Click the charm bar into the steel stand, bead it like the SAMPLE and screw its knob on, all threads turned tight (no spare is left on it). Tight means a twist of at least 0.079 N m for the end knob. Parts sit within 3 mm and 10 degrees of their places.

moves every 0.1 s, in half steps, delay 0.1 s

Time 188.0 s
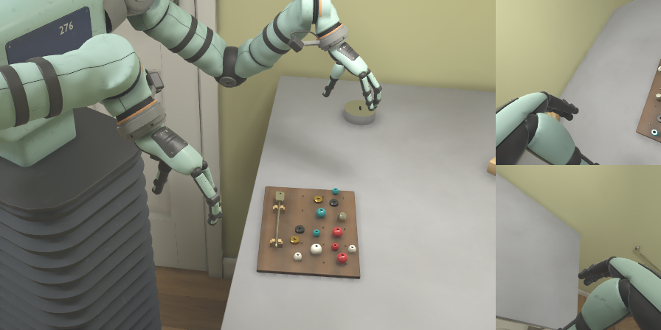C537 R482644423500600500582500443080t513490603i518589604m503590605e398596397 L559673541500600499414500551080t513510603i518411604m503411605e495677585

L529530596502494500500e476508535
L529532598e479506531
L529532598500494498500e481502529
L529530598500494498500e485498528
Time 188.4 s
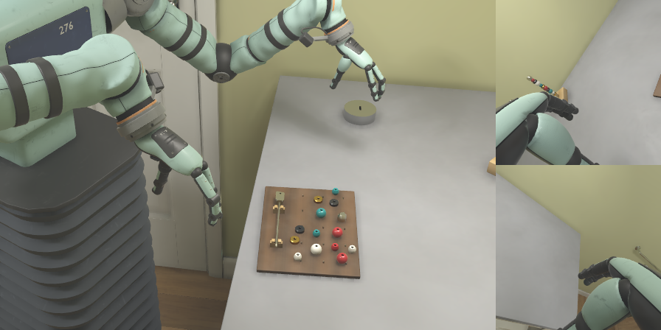C537 R482644423500600500582500443080t513490603i518589604m503590605e398596397 L565680560499600499412500548080t513510603i518411604m503411605e491678591

L529530596502494500500e490496523
L529532594502494500500e495492519
L528532592500494498500e499490520
L526534587e501490516
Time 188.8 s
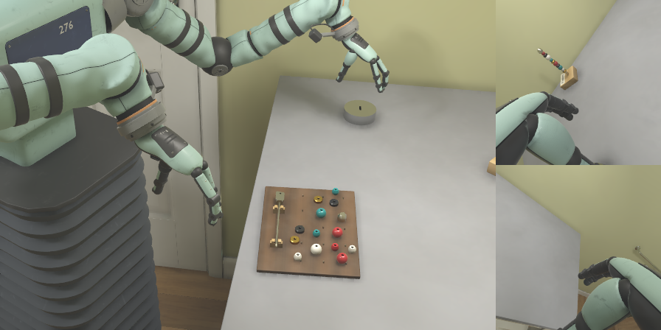C537 R482643424500600500582500443080t513490603i518589604m503590605e398596397 L572687582499600499410500544080t513510603i518411604m503411605e488677597

L521542570502496498500
L514548551
L506546525
L501538504
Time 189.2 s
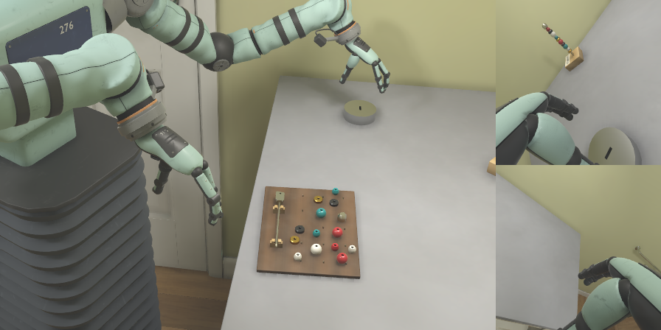C537 R482644424500600500582500443080t513490603i518589604m503590605e398596397 L576699596500600499409500542080t513510603i518411604m503411605e488676600

L498520498
L496504497
hold
hold
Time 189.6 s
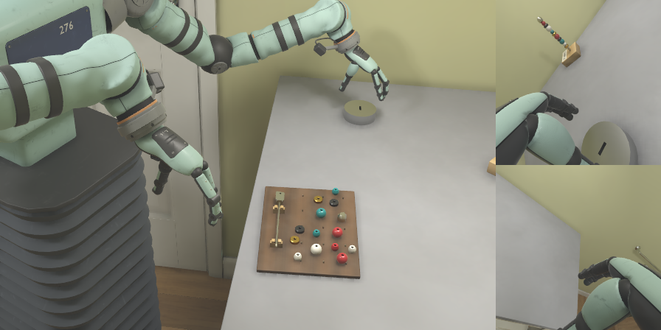C537 R482644423500600500582500443080t513490603i518589604m503590605e398596397 L576702596500600500409500542080t513510603i518411604m503411605e487677599

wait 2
L496494497
L496492497
hold
L496494499
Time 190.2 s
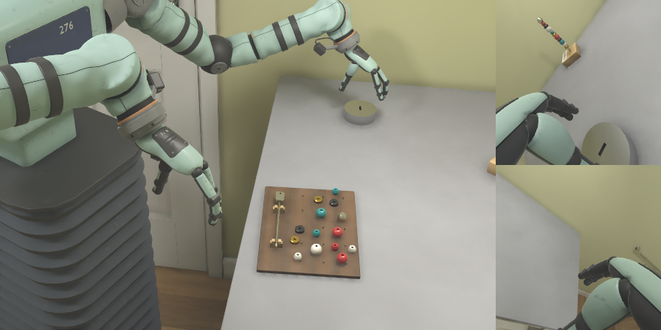C537 R482644424500600500582500443080t513490603i518589604m503590605e398596397 L576702596500600500409500542080t513510603i518411604m503411605e487677599

hold
hold
L498510502
L500524502
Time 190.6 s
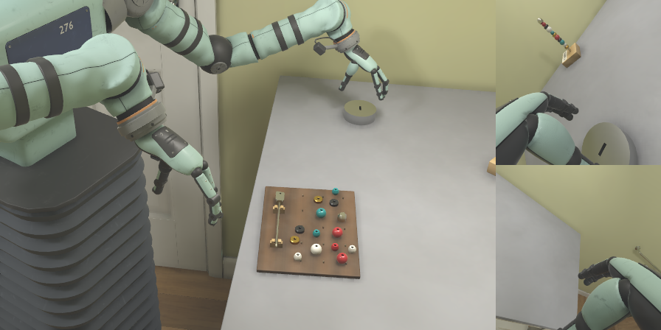C537 R482644424500600500582500443080t513490603i518589604m503590605e398596397 L576703596500600500409500542080t513510603i518411604m503411605e487677599

L499534504500498500500
L497538504
L498534502
L498528500
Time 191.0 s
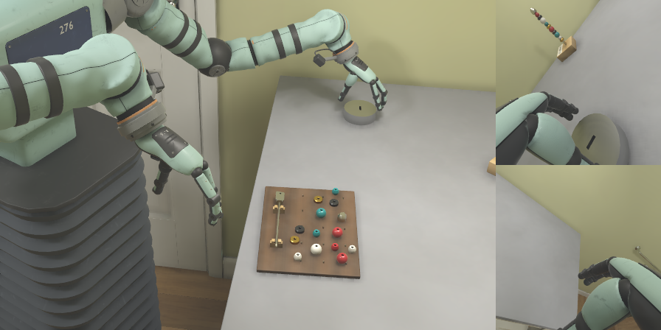C537 R482644424500600500582500443080t513490603i518589604m503590605e398596397 L577712597500600500409500541080t513510603i518411604m503411605e486679598

L498524500
L498520500
L496510499
hold
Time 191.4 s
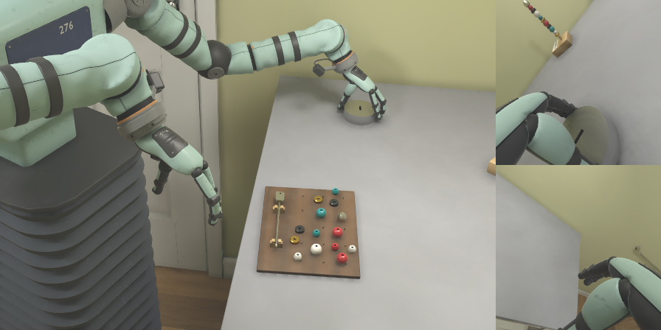C537 R482644424500600500582500443080t513490603i518589604m503590605e398596397 L577717597500600500409500541080t513510603i518410604m503411605e485680597

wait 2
Lt500495501m500505500
hold
Lm500505500
L498496500m500505500
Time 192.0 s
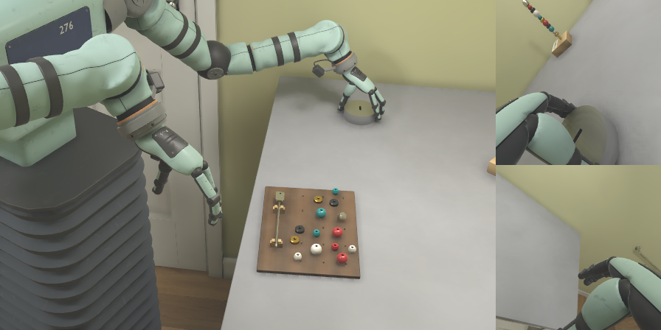C537 R482644424500600500582500443080t513490603i518589604m503590605e398596397 L576717597500600500409500541080t513507604i518410604m503414605e485680597

Lm500505500
Lt500494501i500504501m500501500
Lt500487502i500508502m500502500
Lt500480502i500511503m500505500
L498496500500496500500m500506501
L498496500500488500500t500480501i499510503m500509500
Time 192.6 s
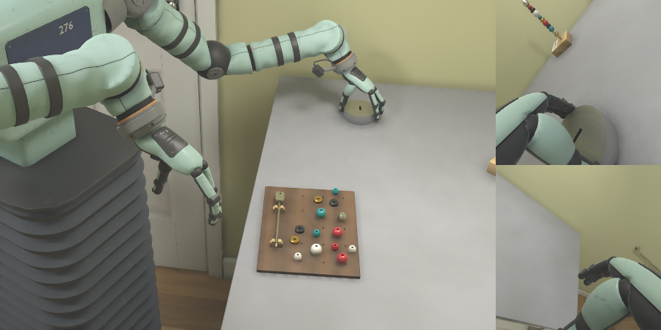C537 R482643424500600500582500443080t513490603i518589604m503590605e398596397 L576717597500600500408500540077t513504605i518413605m503416605e485680597

L500496500500480500500t500481501i499511503
L500496500500476500500e495512483
L498496500500474500500t502481501m500508500
L498496502500472500500
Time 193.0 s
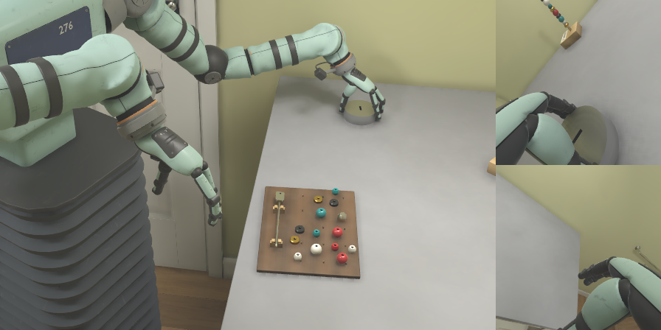C537 R482644423500600500582500443080t513490603i518589604m503590605e398596397 L577717597500600499403500524077t511504604i519412605m504417605e483682594

L498496502502472500500t504480502
L498496502502474500500
L498496500500476500500
L498496502500478502500
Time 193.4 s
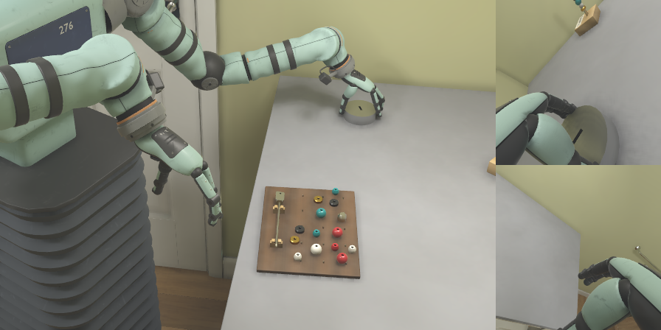C537 R482644423500600500582500443080t513490603i518589604m503590605e398596397 L577717597501600500400501505077t512504604i519412605m504417605e482685591

L498494502500484502500
L498496500500492500500
hold
hold
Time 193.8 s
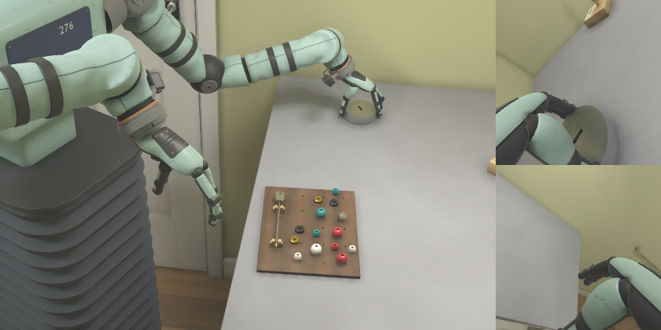C537 R482644423500600500582500443080t513490603i518589604m503590605e398596397 L577717597501600500400501498077t513504604i519412605m504417605e482685590

L498494502t502490501i499505501m500504500
Lt500501500i500501500m500501500
L498492500i500499500m500499500
L496490499t500501500m500498500
L496486501t500500501m500497500
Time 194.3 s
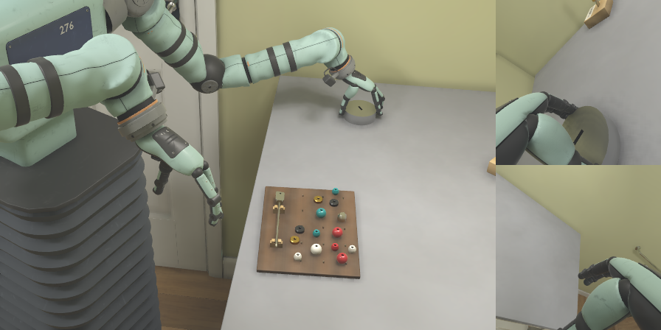C537 R482644423500600500582500443080t513490603i518589604m503590605e398596397 L577716597500600500400500498080t513508604i519412605m504416605e482685590

L496484501t500501500m500497500
L498478500t500502500m500496500
L498472498t500503499m500496500
L498462498t500502499i499499499
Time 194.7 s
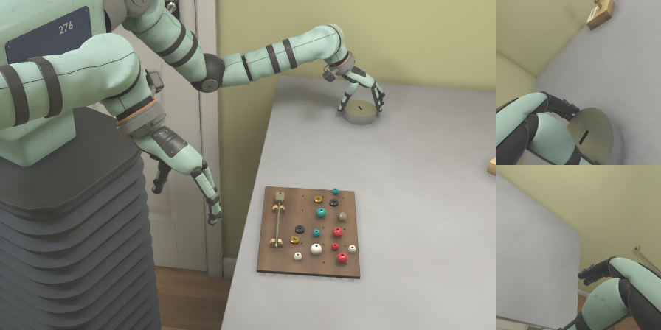C537 R482643424500600500582500443080t513490603i518589604m503590605e398596397 L577713597500600500400500498080t513509604i519412605m504413605e483685590

L498458500
L498472500
L496488499
hold
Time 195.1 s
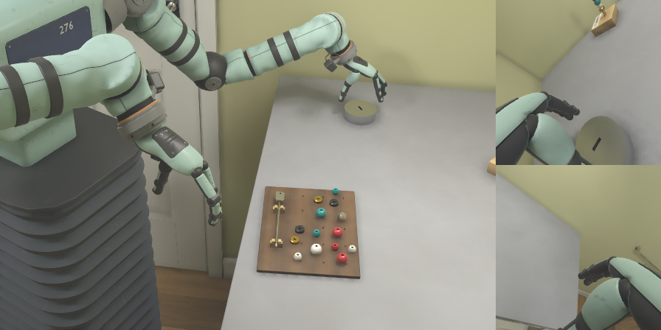C537 R482644423500600500582500443080t513490603i518589604m503590605e398596397 L577707597500600500400500498080t513510603i518414605m504410605e484684591

L498496502
hold
Le499494516
L498496500e491480553
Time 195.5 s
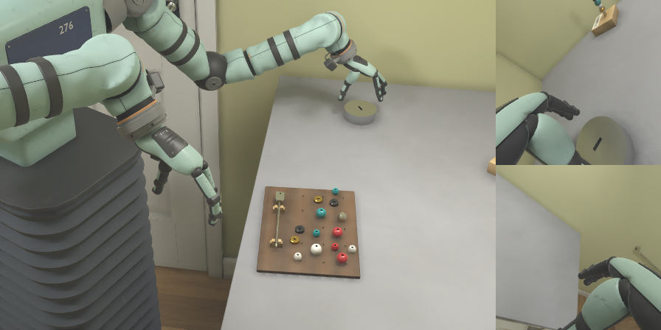C537 R482644423500600500582500443080t513490603i518589604m503590605e398596397 L577706597500600500400500498080t513511603i518414605m504410605e484683592

Le489462581
L496496499500500500500e492450588
L496498499e497440583
Le502430575
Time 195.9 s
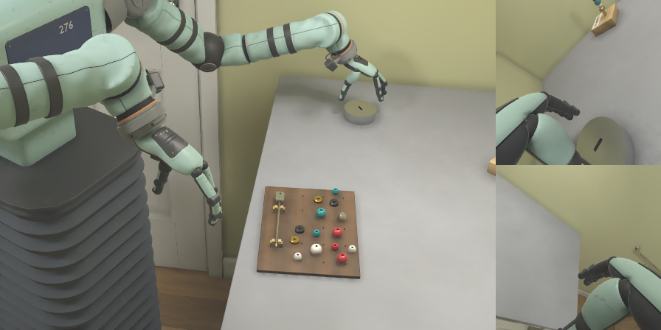C537 R482644424500600500582500443080t513490603i518589604m503590605e398596397 L577706597500600501400500498080t513511603i518414605m504410605e482676606

Le508420566
L491496492500502502500t500489502i500503500m500505500e509432546
L481492477501502504500t500484502i500509500m500511500e504462523
L469488454503502507500t500484501i500509500m500512500e503490505
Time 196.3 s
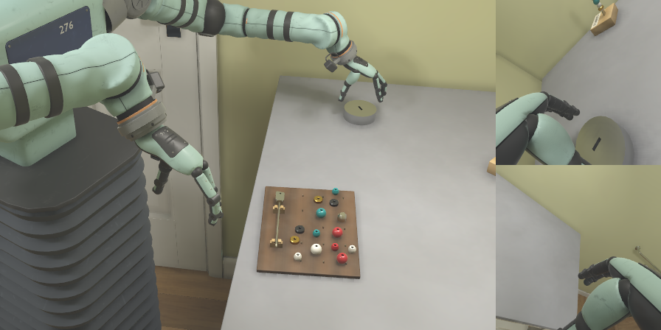C537 R482644424500600500582500443080t513490603i518589604m503590605e398596397 L576706596499600501400499498078t513506604i518417606m504413605e483660620

L456484432507506509500t500488500i500506499m499512500
L446480418510506512500t500489500i500507499m499512500
L443480412512506512500t500487500i500510500m500512500
L444480410512506512500t500493500i500510500m500512500
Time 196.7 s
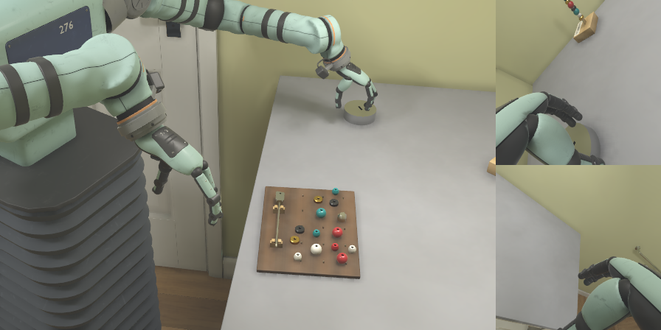C537 R482644424500600500582500443080t513490603i518589604m503590605e398596397 L566704580492599508400492501048t513489605i518428606m503428605e485659619

L444480410510506514500t500496500i500511500m500511500
L444480410510508514500t500497500i500505500m500505500
L444480410512508514500i500506500m500504500
L444478410512506514500t500500499i500502500m500501500
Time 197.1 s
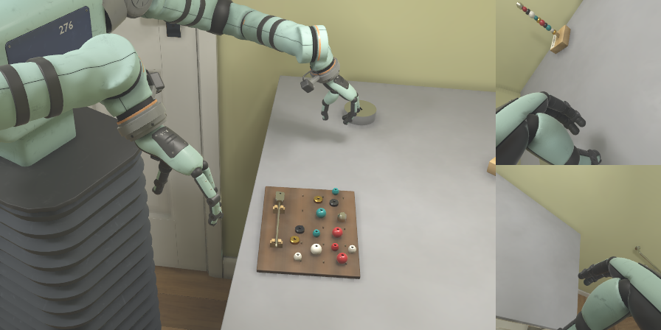C537 R482644423500600500582500443080t513490603i518589604m503590605e398596397 L555701563485598516401484505031t513483605i518438606m503440605e490660614

L442478409512506514500t500496499i500505499m500503500
L442480408512506514500t500499500i500501500m500501500
L444480408512506514500t500497500i500503500
L444480410510508514500t500500501i500499500
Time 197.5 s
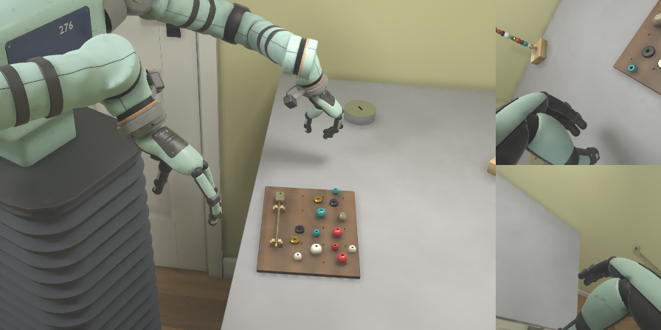C537 R482644423500600500582500443080t513490603i518589604m503590605e398596397 L541697541475593528404472507025t513480604i518442605m503442605e503659598

L444480410510508514500e555462422
L444482410510506514500e560440417
L445488414510506512500e551442411
L453502428510504512500e532466418
